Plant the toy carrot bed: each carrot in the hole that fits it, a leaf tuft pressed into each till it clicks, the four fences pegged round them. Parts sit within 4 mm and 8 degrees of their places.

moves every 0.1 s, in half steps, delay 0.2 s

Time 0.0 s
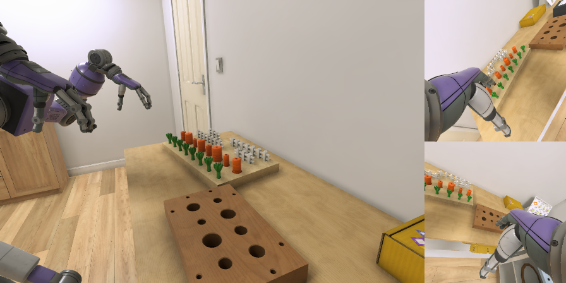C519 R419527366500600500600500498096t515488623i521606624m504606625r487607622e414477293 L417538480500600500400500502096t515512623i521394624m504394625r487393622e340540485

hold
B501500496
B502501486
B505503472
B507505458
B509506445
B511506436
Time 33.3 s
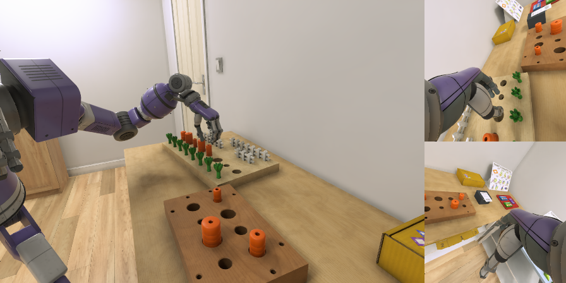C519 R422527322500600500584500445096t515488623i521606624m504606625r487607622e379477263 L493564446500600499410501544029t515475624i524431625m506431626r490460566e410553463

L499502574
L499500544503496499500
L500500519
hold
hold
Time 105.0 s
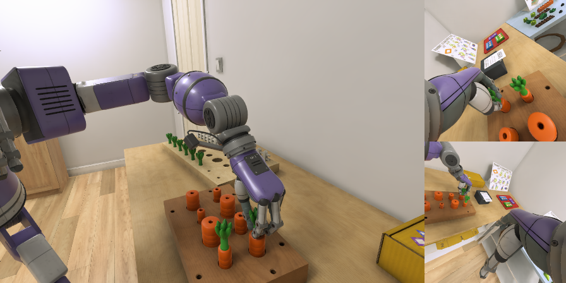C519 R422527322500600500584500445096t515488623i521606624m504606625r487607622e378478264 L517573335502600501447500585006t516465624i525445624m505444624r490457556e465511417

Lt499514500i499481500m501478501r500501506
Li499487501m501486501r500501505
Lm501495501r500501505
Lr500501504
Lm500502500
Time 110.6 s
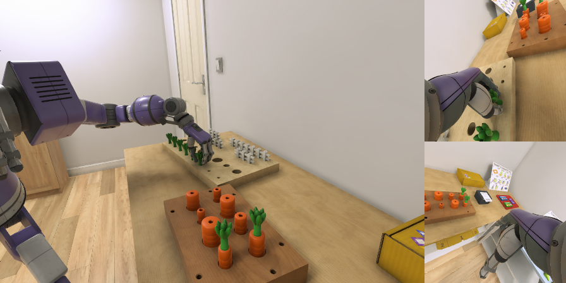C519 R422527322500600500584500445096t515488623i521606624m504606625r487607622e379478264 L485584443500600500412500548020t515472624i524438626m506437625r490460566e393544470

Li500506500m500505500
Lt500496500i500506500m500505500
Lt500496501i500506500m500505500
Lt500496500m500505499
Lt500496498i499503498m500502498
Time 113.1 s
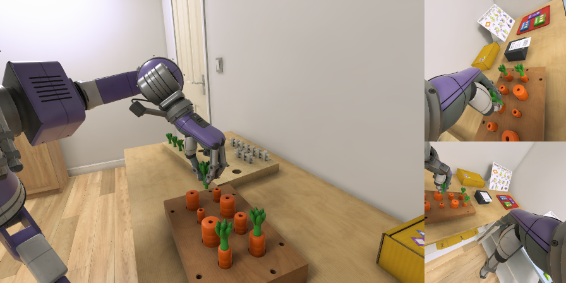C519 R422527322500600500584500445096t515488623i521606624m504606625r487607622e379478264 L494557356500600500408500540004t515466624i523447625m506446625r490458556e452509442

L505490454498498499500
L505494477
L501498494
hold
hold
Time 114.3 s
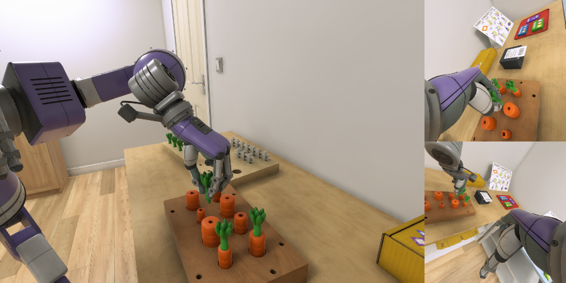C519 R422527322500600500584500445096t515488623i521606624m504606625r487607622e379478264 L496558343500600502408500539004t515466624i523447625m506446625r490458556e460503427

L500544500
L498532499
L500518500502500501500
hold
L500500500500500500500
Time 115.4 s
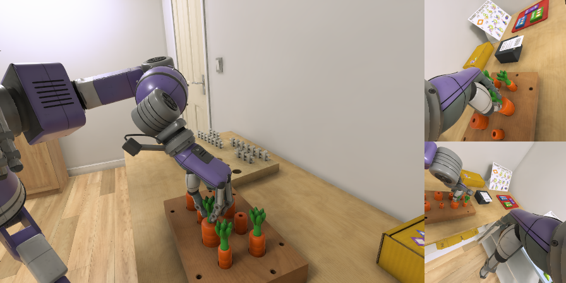C519 R422527322500600500584500445096t515488623i521606624m504606625r487607622e379478264 L496570343501600504408500539004t515466624i524447625m506447625r490458556e462506424

L501536503i498508497e504516498
L501540503i497509496e505520496
hold
hold
L500522504
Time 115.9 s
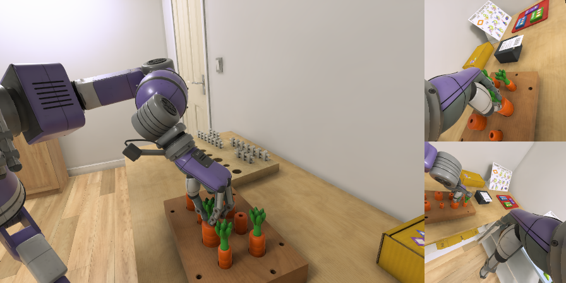C519 R421527322500600500584500445096t515488623i521606624m504606625r487607622e379478264 L496572342503600503408501539002t515466623i523450624m505448623r490457556e462508424

L500506504
L501494503
L499484502
L500482500
hold
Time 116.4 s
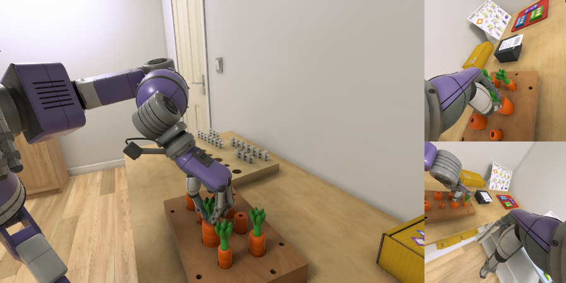C519 R422528322500600500584500445096t515488623i521606624m504606625r487607622e379478264 L496571343501600504408500539002t515465623i523448625m505447624r490457556e462507424

hold
hold
Li498510496m501510495
hold
hold
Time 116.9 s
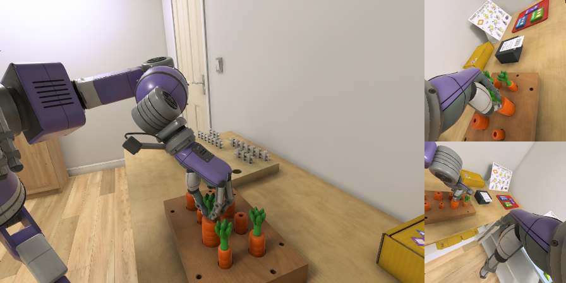C519 R422527322500600500584500445096t515488623i521606624m504606625r487607622e379478264 L496569343501600504408500539002t515465623i523448625m505447624r490457556e462506424

hold
L498506499t499488496i498507497m499507496
L497510498
L497512498
L498512499t500491497i499505498m499506497
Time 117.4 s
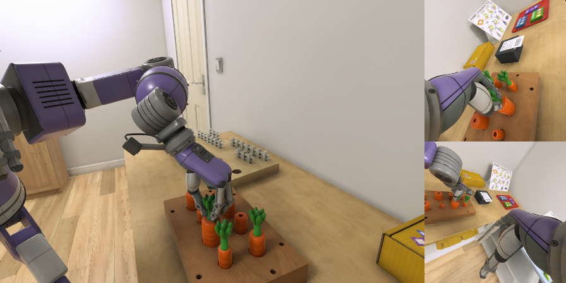C519 R422527322500600500584500445096t515488623i521606624m504606625r487607622e379478264 L496570343502600504408500539003t516466624i524448625m507447624r490457556e462506424

Lt500497499i500502499m500502499
Lt501500500i500499500m500499500
Lt501501500i500498500m501498500
Lt501502500i500497500m500498500
Lt500502500i500497500m500497500
Lt500506500i500492500m500492501r500501502
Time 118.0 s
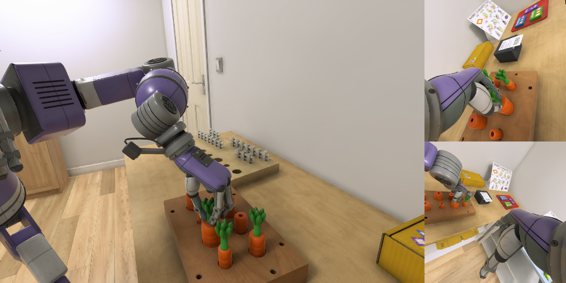C519 R422527322500600500584500445096t515488623i521606624m504606625r487607622e379478264 L496571342501600504408500539006t516467624i524447625m506445624r490457556e462507424

Lt499510500i500485500m500483501r500501505
Lt499514500i500483500m500481501r500501505
Lt499509500m500488500r500501505
Lt500504500m500496500r500501505
Lr500501504
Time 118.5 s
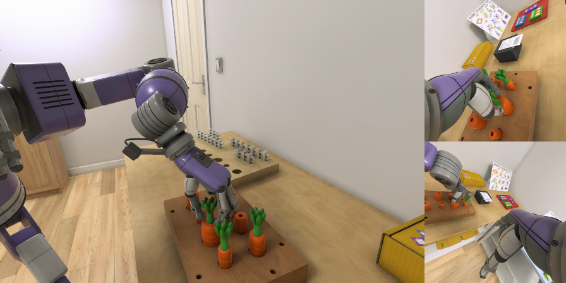C519 R422527322500600500584500445096t515488623i521606624m504606625r487607622e379478264 L496572342501600504408500539031t515477624i524432625m506430625r490458560e462507424

Lr500501503
hold
hold
L499498502
L499494502
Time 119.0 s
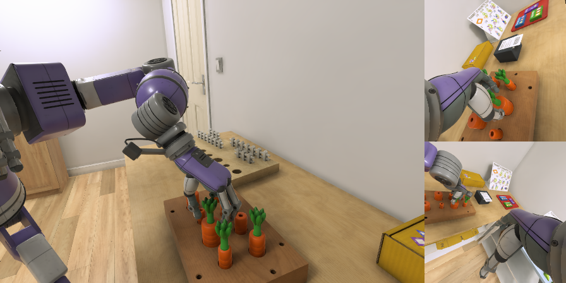C519 R422527322500600500584500445096t515488623i521606624m504606625r487607622e379478264 L496571342501600504408500539040t515481624i524426625m506426625r490460565e462507424

L499492502
L497490501
L497488501
L499484502
L499482502
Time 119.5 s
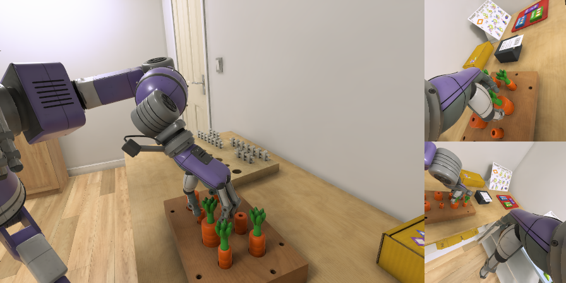C519 R422527322500600500584500445096t515488623i521606624m504606625r487607622e379478264 L496570343501600504408500539040t515481624i524426625m506426625r490460566e462506424

L500480500
L500468500
L501454503t500498500i500501500m500502500
L499438513t500497500i499501500m500501500e490488517
L495434532t500490499i499504500m500504499r500500498
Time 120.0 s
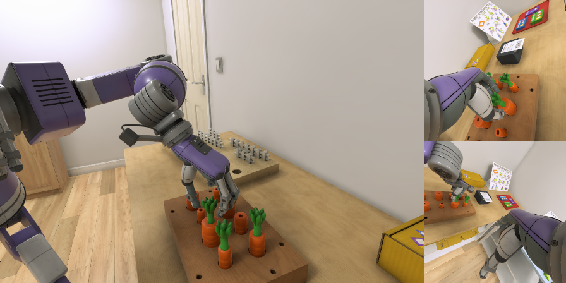C519 R422527322500600500584500445096t515488623i521606624m504606625r487607622e379478264 L495564343501600504408500539040t515481624i524426625m506426625r490460566e461504425

L487464572t500499500i499500500m500500501r500500501
L483500609t500492499i500504500m500504500r500500499
L480520629499500502500t500504501i500499501m500499501r500500501
L479524627
L478524625499502502500i500498500
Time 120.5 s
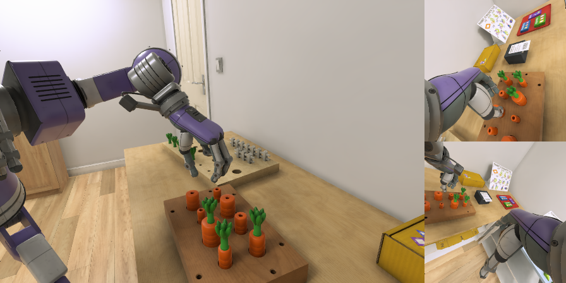C519 R422527322500600500584500445096t515488623i521606624m504606625r487607622e379478263 L493554357502600504408500539032t515475624i523429625m506428625r490460566e453506439

L478524629
L479522630499500502500e386586571
L480522629e385576554
L479524630499500502500e382570540
L478522629e389564524
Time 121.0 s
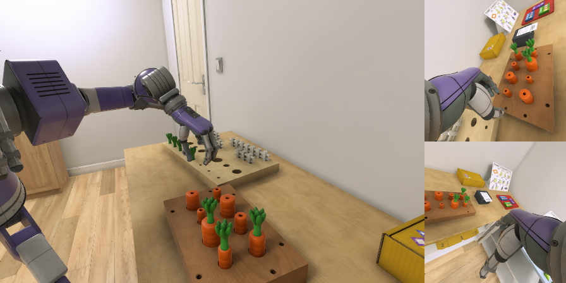C519 R422527322500600500584500445096t515488623i521606624m504606625r487607622e378478263 L487560391501600502408500540036t515479624i523428625m506428625r490460566e428527464

L479522630e398550513
L480522629
L480522629500502500500
L480522626499502502500
L481520612
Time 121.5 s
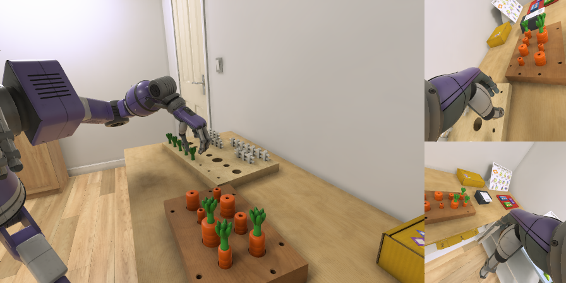C519 R422527322500600500584500445096t515488623i521606624m504606625r487607622e379478264 L482566426501600501408500539036t515479624i523428625m506428625r490460566e399543470

L485516594
L489512573
L491508549
L496506526
hold
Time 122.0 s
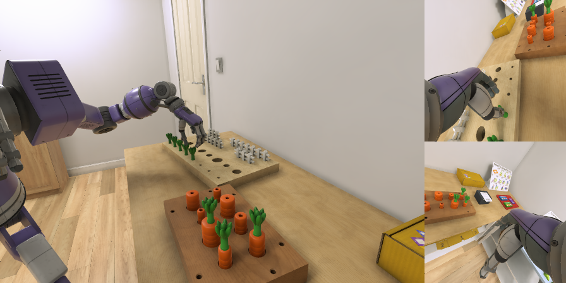C519 R422527322500600500584500445096t515488623i521606624m504606625r487607622e379478263 L477570452500600500408500540036t515479624i523428625m506428625r490460566e387548469

hold
hold
hold
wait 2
L500516500
L500534500498500499500
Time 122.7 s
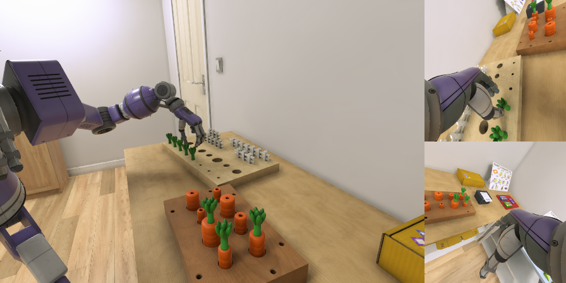C519 R422527322500600500584500445096t515488623i521606624m504606625r487607622e379478264 L477571456500600500408500540036t515479624i523428625m506428625r490460566e387548469

L500544500
L500548500t500496500i500502500m500503500
L500544500t500494500i500504500m500505500
L500536500i500504500m500505500
L500520500t500495500i500504500m500505500
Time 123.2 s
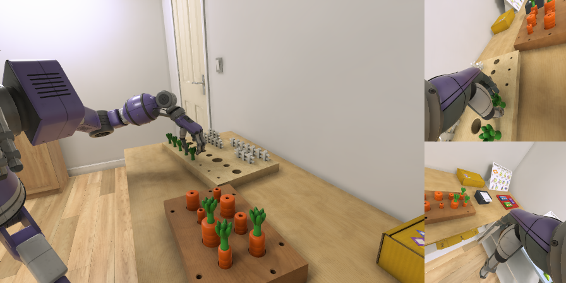C519 R422527322500600500584500445096t515488623i521606624m504606625r487607622e379478264 L477581456500600500408500540033t515477624i523429625m506429625r490460566e385551468

Lt500496500i500504500m500505500
Lt500496500i500504500m500505500
Lt500496500i500504500m500505500
Lt500496500i500504500m500505500
Lt499496500i500505500m500505500
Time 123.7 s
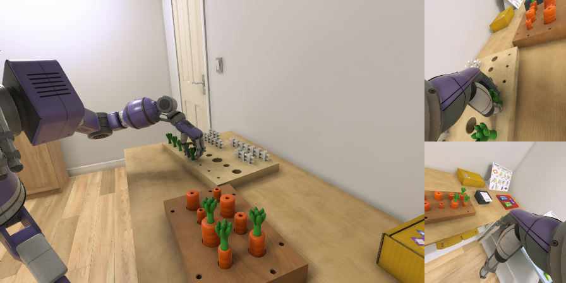C519 R422527322500600500584500445096t515488623i521606624m504606625r487607622e379478264 L477584456500600500408500540020t515470624i523435625m506436625r490460566e384552467

Lt499495500i500505500m500506500
Lt500495500i500505500m500506500
Lt500499500i500505500m500503500
Li500505500m500500499
L500496500t500500499
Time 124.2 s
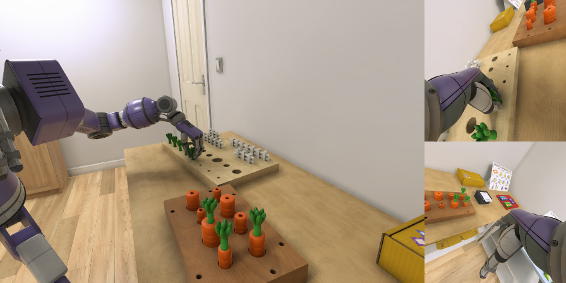C519 R422527322500600500584500445096t515488623i521606624m504606625r487607622e379478264 L477584456500600500408500540007t515465625i523442625m507444626r490460566e384552467

L501478498t501491498i500501499m500505498
L505458489t501486496i499502498m499507498r500500497
L514454457t501487497
L525456424i499505498m499507497r500500497
L534464394r500500497e555474510
